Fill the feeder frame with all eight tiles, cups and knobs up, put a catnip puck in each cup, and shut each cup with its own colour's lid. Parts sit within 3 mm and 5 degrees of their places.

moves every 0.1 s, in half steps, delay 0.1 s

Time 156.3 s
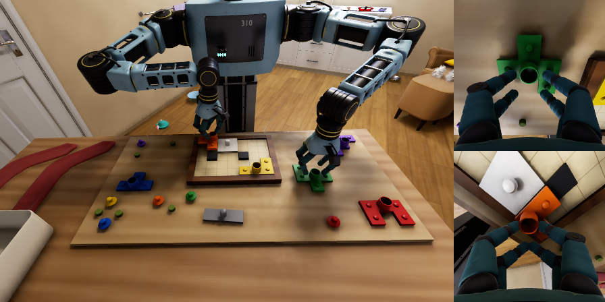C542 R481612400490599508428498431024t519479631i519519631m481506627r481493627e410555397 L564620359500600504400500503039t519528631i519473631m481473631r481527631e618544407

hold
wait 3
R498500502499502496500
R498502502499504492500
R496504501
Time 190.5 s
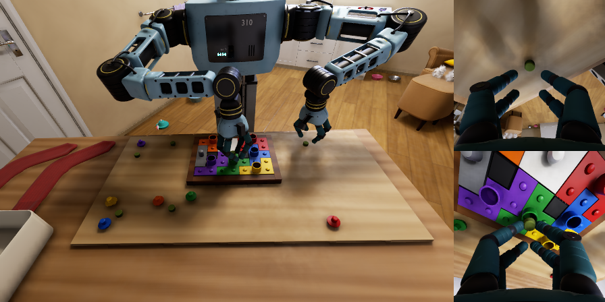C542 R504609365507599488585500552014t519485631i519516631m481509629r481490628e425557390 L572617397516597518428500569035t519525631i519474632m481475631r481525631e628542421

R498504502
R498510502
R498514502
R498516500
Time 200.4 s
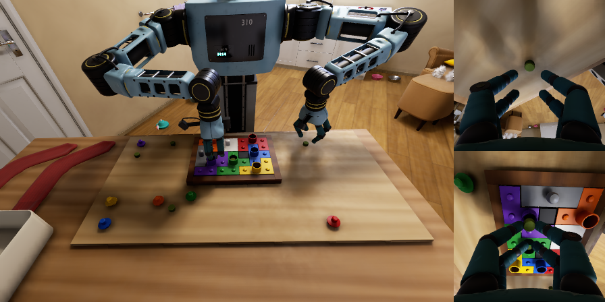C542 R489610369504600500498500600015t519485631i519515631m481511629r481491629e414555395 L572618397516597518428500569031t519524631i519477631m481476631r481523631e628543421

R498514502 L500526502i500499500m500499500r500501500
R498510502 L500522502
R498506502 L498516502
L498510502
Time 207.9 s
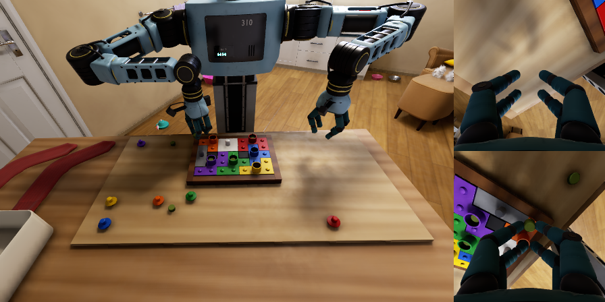C542 R479609395502600502448500585015t519485631i519516631m481509629r481491629e401554404 L578601381503600504427499569028t519522631i519478631m481478631r481522631e632539431

R566502523 L520504495
R542504514
R523508509 L502502502
R509508505
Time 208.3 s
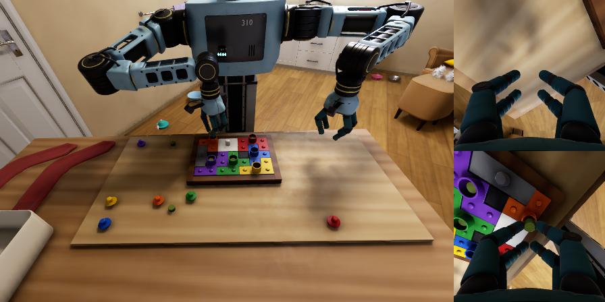C542 R488609398503600502448500585015t519485631i519516631m481509629r481491629e410556398 L581602380502600503427500569028t519522631i519478631m481478631r481522631e632539433

R503504504
hold
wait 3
R496500503 L496498503
L494498503
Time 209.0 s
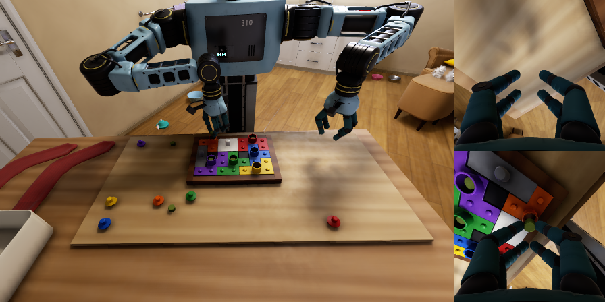C542 R488610398503600502448500585015t519485631i519516631m481509629r481491629e410557398 L581602380503600503427500569028t519522631i519478631m481478631r481522631e632539433

R496500503
hold
hold
R498506502
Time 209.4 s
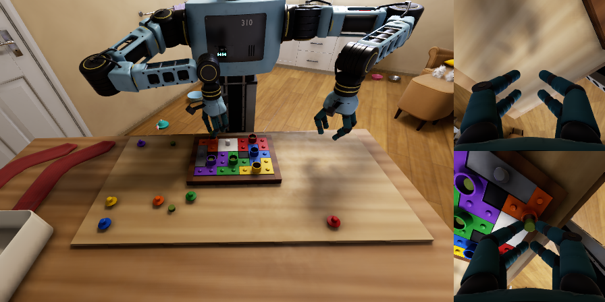C542 R488610398503600502448500585015t519485631i519516631m481509629r481491629e410557398 L580602380503600503427500569028t519522631i519478631m481478631r481522631e632539433

R498510502
R496516503
R498516502
R498512502
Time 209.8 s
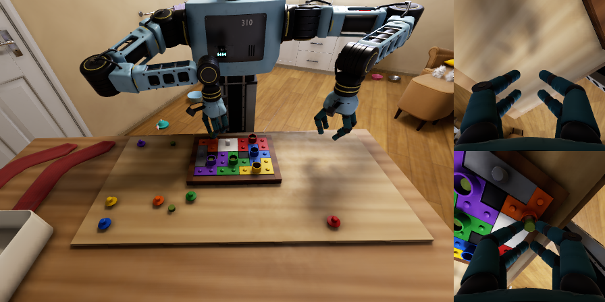C542 R488612398503600502448500585015t519485631i519516631m481509629r481491629e410557398 L580602380503600503427500569028t519522631i519478631m481478631r481522631e632539433

hold
R498502502
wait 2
Rt500502499i500496499
Rt500501500i500501500
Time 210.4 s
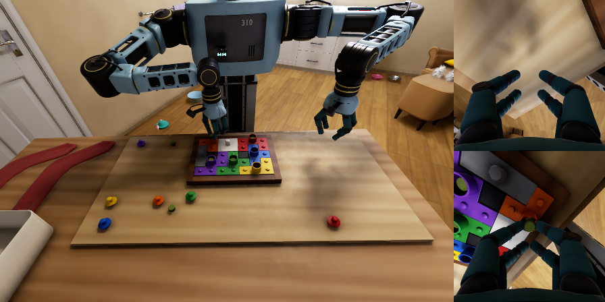C542 R488613398503600502448500585015t519485631i519516631m481509629r481491629e410558399 L580602380503600503427500569028t519522631i519478631m481478631r481522631e632539433

R498500502500498500500t500498500i500502500m500502500r500498500
Rt500495500i500504500m500505500r500495500
Rt500491500i500508500m500511501r500489501
R498498500500498500500t500491500i500506500m500511502r500489502
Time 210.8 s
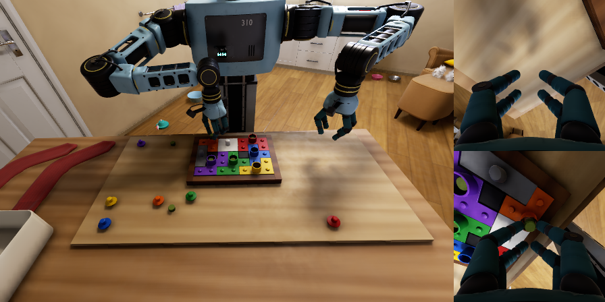C542 R488613399503600502447500585021t519482631i519519631m481511629r481488629e410558399 L580602380503600503427500569028t519522631i519478631m481478631r481522631e632539433

R494488499500496498500t500496500i500503500m500509502r500491502
R481476495502490498500r500495501
R449472485503476493500t500501500i500499500m500503500r500497500
R412476478507460491500m500502500
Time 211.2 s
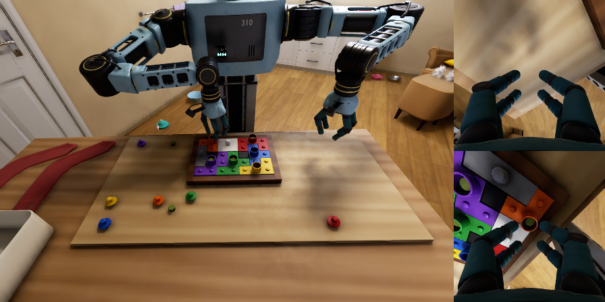C542 R486611398504600503444500583032t519476631i519524632m481521631r481478631e406556400 L580602380503600503427500569028t519522631i519478631m481478631r481522631e632539433

R378486481510444488500
R358492496512436488500
R357498520513434490500
R368504541513438492500
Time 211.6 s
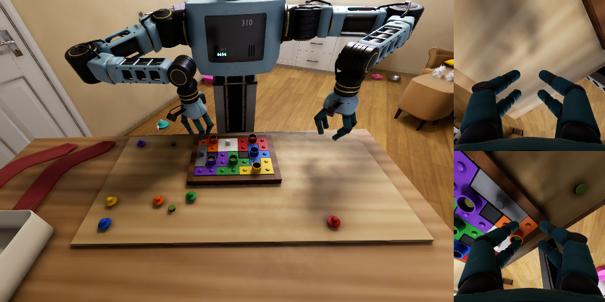C542 R467608395509599510421500562030t519477631i519523631m481523631r481477631e389550419 L580602380503600503427500569028t519522631i519478631m481478631r481522631e632539433

R390516550511444494500
R414526549512452496500
R441534537510462499500
R463538525508470499500 L500500500
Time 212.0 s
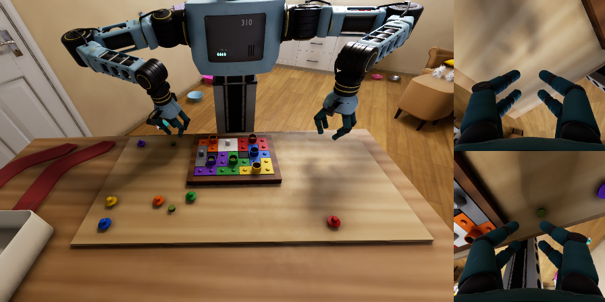C542 R449611402508598519406501534030t519477631i519523631m481523631r481477631e382546436 L580602381503600503427500569028t519522631i519478631m481478631r481522631e632539433

R482534513504482499500
R493526507502488500500
R499514504
R500506502
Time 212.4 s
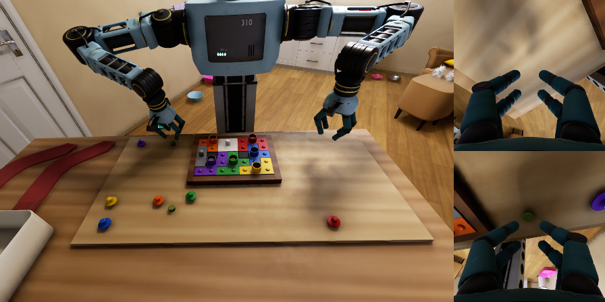C542 R445616404506597523403500524030t519477631i519523631m481523631r481477631e382547437 L580602380503600503427500569028t519522631i519478631m481478631r481522631e632539433

hold
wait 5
R502500502
hold
hold
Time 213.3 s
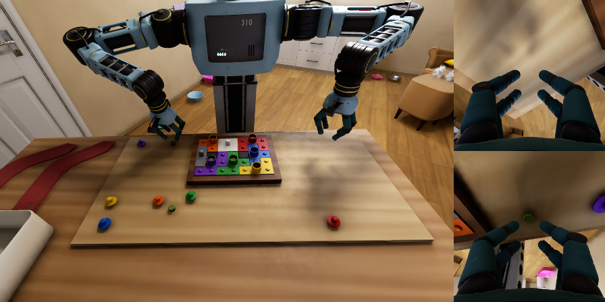C542 R445617405506597523403500523030t519477631i519523631m481523631r481477631e382547436 L580602380503600503427500569028t519522631i519478631m481478631r481522631e632539433

hold
R500508502
R501518504
R503526504
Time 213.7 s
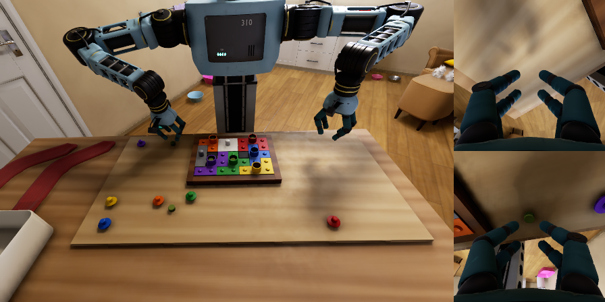C542 R446618405506597523403500523030t519477631i519523631m481523631r481477631e382548436 L580602380503600503427500569028t519522631i519478631m481478631r481522631e632539433

R500526502
R500522502
R500516502500502500500
R500510502
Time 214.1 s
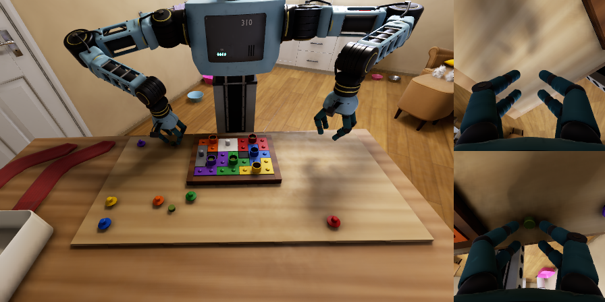C542 R446622405506597523403500523030t519477631i519523631m481523631r481477631e382549435 L580602380503600503427500569028t519522631i519478631m481478631r481522631e632539433

hold
hold
hold
R500500500t500505500i500494499m500495500r500505500
R500500500500498500500r500509500
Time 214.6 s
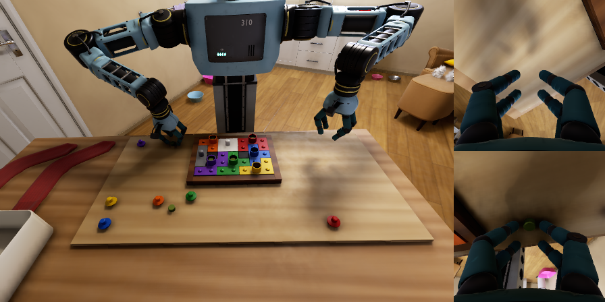C542 R446623405506597523403500524029t519478631i519522631m481522631r481478631e382549435 L580602380503600503427500569028t519522631i519478631m481478631r481522631e632539433

Rt500505500i500494500m500495500r500504500
Rt500505500i500495500m500495500r500504500
R498498502500498500500t500505500i500495500m500495500r500504500
R498494502t500503499i500496499m500496499r500504499
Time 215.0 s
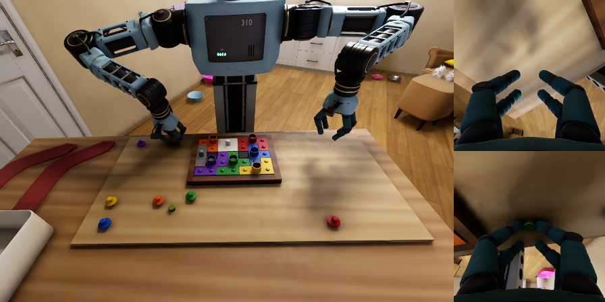C542 R446623404506597523403500523017t519483631i519517631m481516631r481484631e383549434 L580602380503600503427500569028t519522631i519478631m481478631r481522631e632539433

R498476502500500500500t500503498i500494498m500495498r500505498
R502452500500502500500t500505498i500493497m500495498r500506498
R518432495i500493498
R537424491i500493498m500497499e507488467
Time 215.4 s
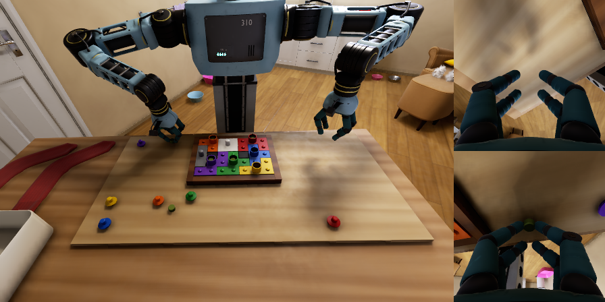C542 R446617404506597523403500523015t519485631i519516631m481511629r481490629e382548435 L580602380503600503427500569028t519522631i519478631m481478631r481522631e632539433

R572436480
R602454467r500501500
R628476460i500492497
R641490456
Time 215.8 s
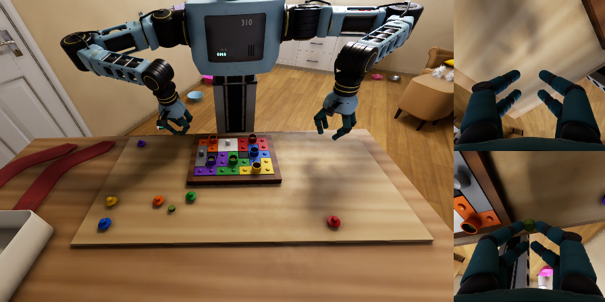C542 R461608400505597523403500523015t519485631i519516631m481509629r481492629e389549419 L580602380503600503427500569028t519522631i519478631m481478631r481522631e632539433

R647496457
R648498459
R648498459e629516397
R647500457e633510413
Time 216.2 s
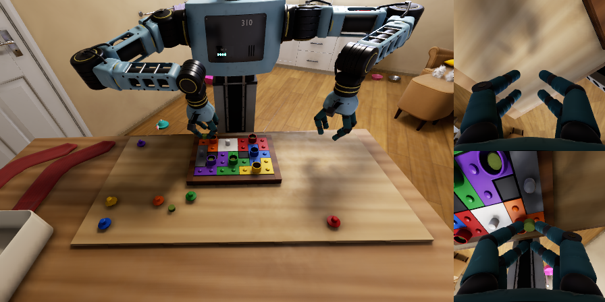C542 R482608393505597524403499523014t519485631i519515631m481509629r481492629e403554403 L580602380503600503427500569028t519522631i519478631m481478631r481522631e632539433

R643500457
R636500459
R618500465
R601500470
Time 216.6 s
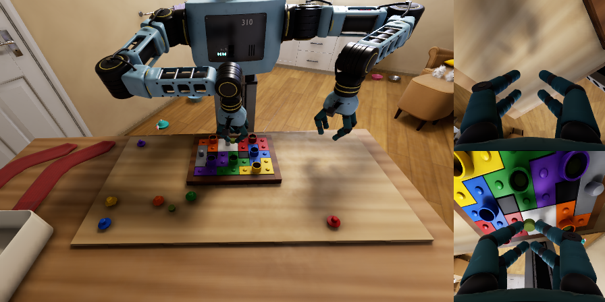C542 R508608385504597524403499523014t519485631i519515631m481509629r481492629e431555388 L580602380503600503427500569028t519522631i519478631m481478631r481522631e632539433

R578500477
R558502482
R537506489
R521508493
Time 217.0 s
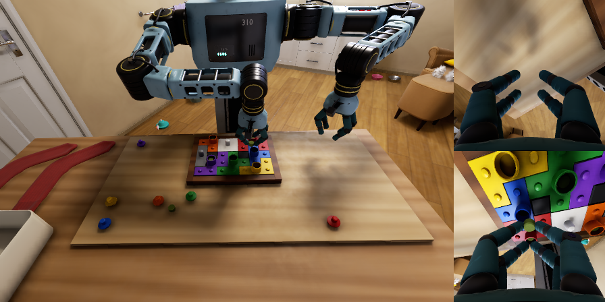C542 R520608382505597524403499523014t519485631i519515631m481509629r481492629e442555386 L580602380503600503427500569028t519522631i519478631m481478631r481522631e632539433

R508508499
hold
hold
hold
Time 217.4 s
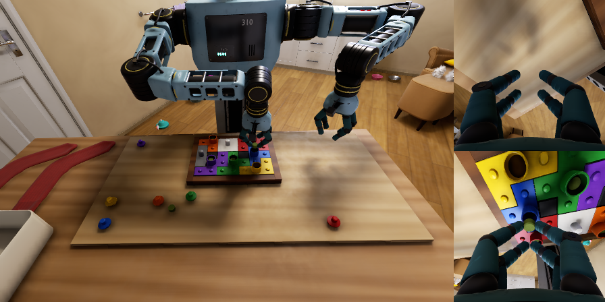C542 R521609381505597523403500523014t519485631i519515631m481509629r481492629e443556386 L580602380503600503427500569028t519522631i519478631m481478631r481522631e632539433

hold
hold
hold
R496498503
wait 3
R498504500
R498510500
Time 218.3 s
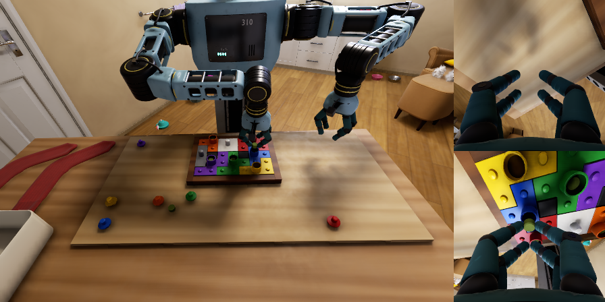C542 R521609381506597523403500523014t519485631i519515631m481509629r481492629e443556386 L580602380503600503427500569028t519522631i519478631m481478631r481522631e632539433

R498514500
R498514500
R498512502
hold
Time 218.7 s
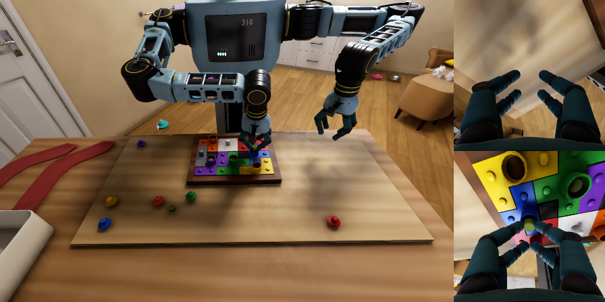C542 R521611381505597523403500523014t519485631i519515631m481509629r481492629e443556386 L580602380503600503427500569028t519522631i519478631m481478631r481522631e632539433

hold
hold
hold
Rt500502500i500496499
Rt500499500i500499500
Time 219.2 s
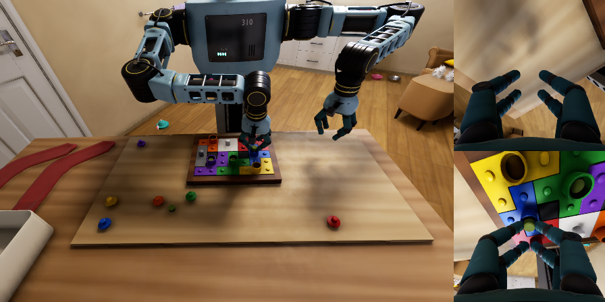C542 R521612381505597523403500523015t519485631i519515631m481509629r481492629e443557386 L580602380503600503427500569028t519522631i519478631m481478631r481522631e632539433

R498500500500502500500t500498500i500502500m500502500r500498500
Rt500496499i500504499m500505500r500495500
Rt500493500i500508500m500510501r500489501
R496496503t500495500i500506500m500510502r500488502
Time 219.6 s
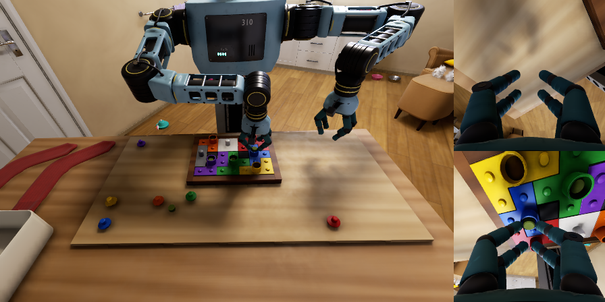C542 R521612381506597523403500524024t519480631i519519631m481514629r481487629e443557386 L580602380503600503427500569028t519522631i519478631m481478631r481522631e632539433

R492486497498502500500m500509502
R480474489498506500500r500494501
R453472464498516500500
R421478442496528501500m500502500
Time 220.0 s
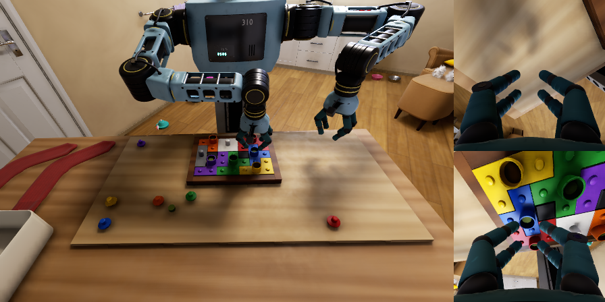C542 R518609379506597522404500527030t519477631i519523631m481522631r481478631e440555386 L580602380503600503427500569028t519522631i519478631m481478631r481522631e632539433

R394488420496536503500
R380496408494542503500m500501500
R375500405496544503500r500499500
R373500403495544505500
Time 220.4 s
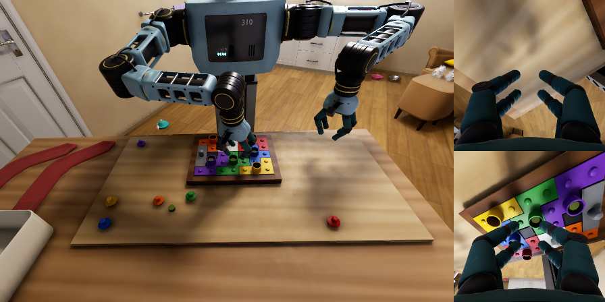C542 R503608366510598519411500545030t519477631i519523631m481523631r481478631e430554388 L580602380503600503427500569028t519522631i519478631m481478631r481522631e632539433

R373500403495544505500
R373500401495544505500
R375500403495542505500
R380502406495542505500
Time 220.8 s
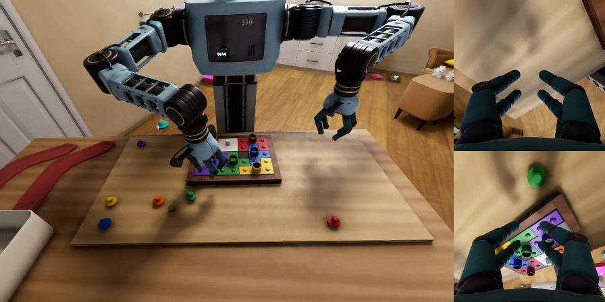C542 R479608347512598513428500569030t519477631i519523631m481523631r481477631e417552393 L580602380503600503427500569028t519522631i519478631m481478631r481522631e632539433

R393510416497538505500
R409518430497532505500
R434530451497526505500
R457536468497520505500
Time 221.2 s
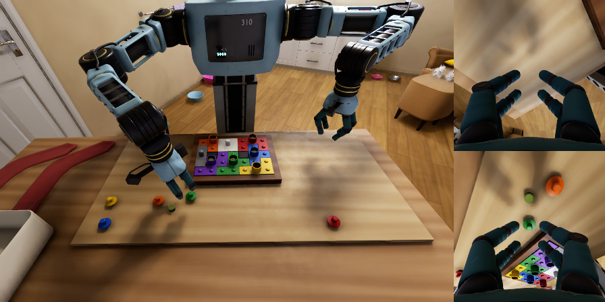C542 R463611334512599509443499582030t519477631i519523631m481523631r481477631e415552393 L580602380503600503427500569028t519522631i519478631m481478631r481522631e632539433

R480536485
R491530493498506502500
R498518500
R500508502498502500500
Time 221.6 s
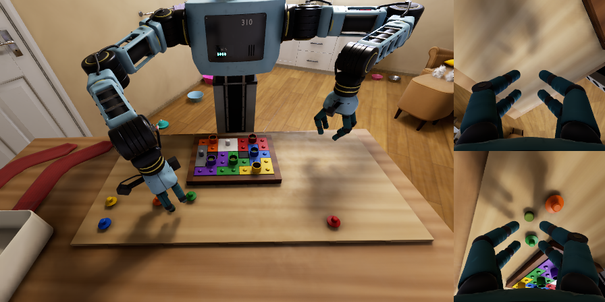C542 R461616331512599508447499585030t519477631i519523631m481523631r481477631e416553393 L580602380503600503427500569028t519522631i519478631m481478631r481522631e632539433

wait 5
R500498502
hold
hold
R501510504
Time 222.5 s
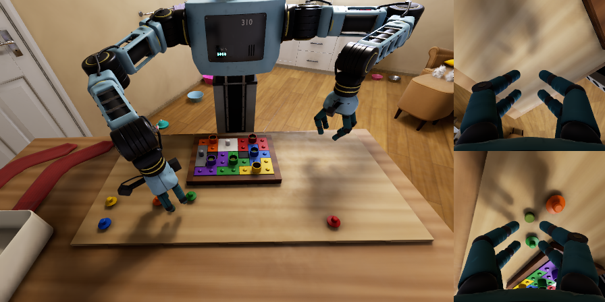C542 R461616331512599507448500585030t519477631i519523631m481523631r481477631e416554393 L580602380503600503427500569028t519522631i519478631m481478631r481522631e632539433

R501522504
R501532504
R501534504
R500528502
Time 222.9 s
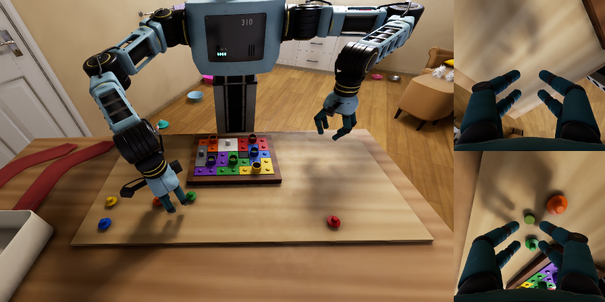C542 R461619332512599508448500585030t519477631i519523631m481523631r481477631e416555393 L580602380503600503427500569028t519522631i519478631m481478631r481522631e632539433

R498520502
R498510502
hold
hold
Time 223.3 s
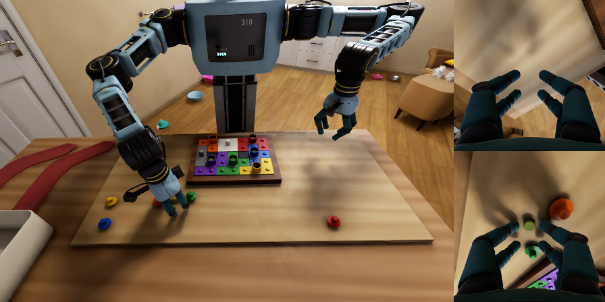C542 R461623332512599508448500585030t519477631i519523631m481523631r481477631e417557394 L580602380503600503427500569028t519522631i519478631m481478631r481522631e632539433

hold
Rt500510500i500490500m500490500r500510500
Rt500503499i500495499m500495499r500505499
Rt500503500i500497500m500497500r500503500
R498500502500498500500t500504500i500495500m500496500r500504500
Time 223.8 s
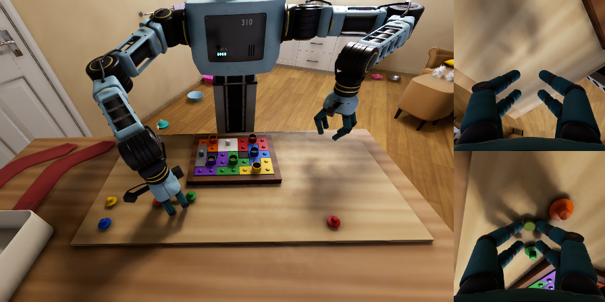C542 R461623332512599507448500585020t519482630i519518631m481517631r481482630e417557394 L580602380503600503427500569028t519522631i519478631m481478631r481522631e632539433

Rt500503501i500496501
R498496502t500504500i500496500
R500474502t500502499i500496498m500498499r500502499
R503450504500502500500t500503498i500494497m500496498r500504498
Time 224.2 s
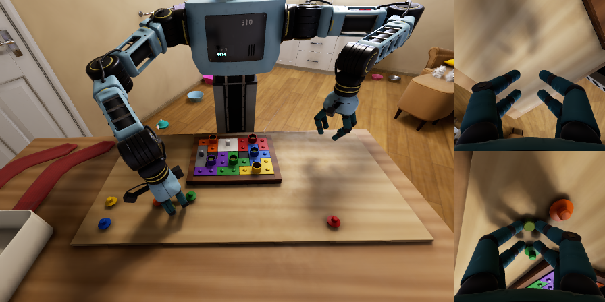C542 R461623332511599508447500585016t519484631i519516632m481514631r481486631e417556394 L580602380503600503427500569028t519522631i519478631m481478631r481522631e632539433

R513428508
R531422518t500505499i500492498m500495499r500504499
R567436533i500493498
R602456548
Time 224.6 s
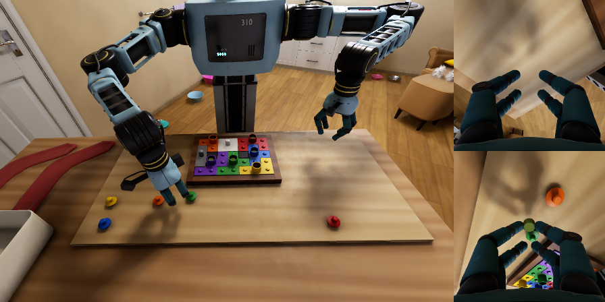C542 R466611334511599507448500585015t519485631i519515631m481509629r481490629e416552393 L580602380503600503427500569028t519522631i519478631m481478631r481522631e632539433

R628478561
R639490567
R643496571
R643498571
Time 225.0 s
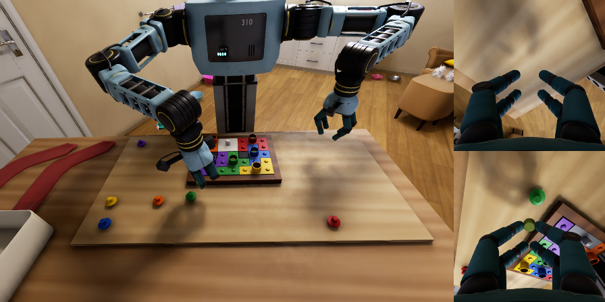C542 R488608344511599507448500585015t519485631i519515631m481508629r481491629e423552390 L580602380503600503427500569028t519522631i519478631m481478631r481522631e632539433

R639500569
R635500566
R620500560
R602498552
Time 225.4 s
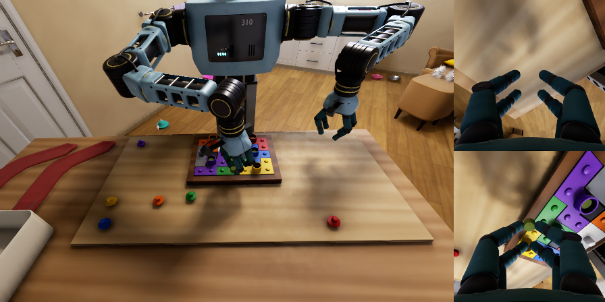C542 R508608354511599507448499585015t519485631i519515631m481508629r481491629e433553387 L580602380503600503427500569028t519522631i519478631m481478631r481522631e632539433

R579500541
R559500532
R537504521
R522506511500500498500
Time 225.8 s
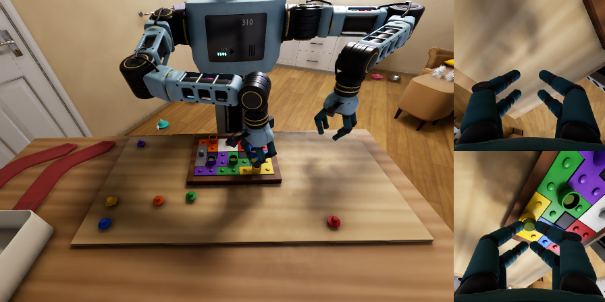C542 R522609361511599507448499585015t519485631i519515631m481508629r481491629e445554385 L580602380503600503427500569028t519522631i519478631m481478631r481522631e632539433

R509506507
hold
hold
hold
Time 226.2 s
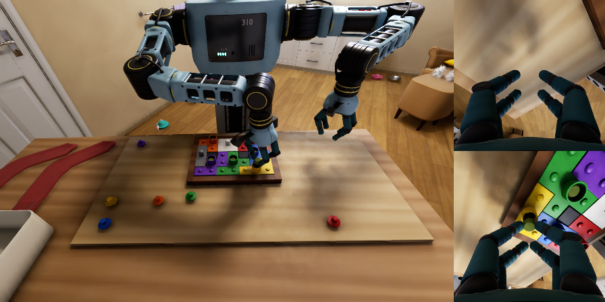C542 R524610362512599507448500585015t519485631i519515631m481508629r481491629e446554385 L580602380503600503427500569028t519522631i519478631m481478631r481522631e632539433

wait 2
R498504500
R496510501
R496514503
R496514503
R498512502
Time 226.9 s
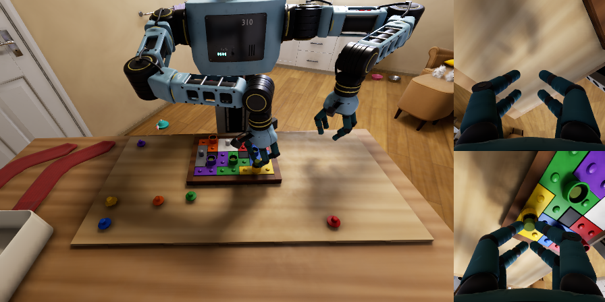C542 R524611362512599507448500585015t519485631i519515631m481508629r481491629e446555386 L580602380503600503427500569028t519522631i519478631m481478631r481522631e632539433

hold
hold
hold
hold
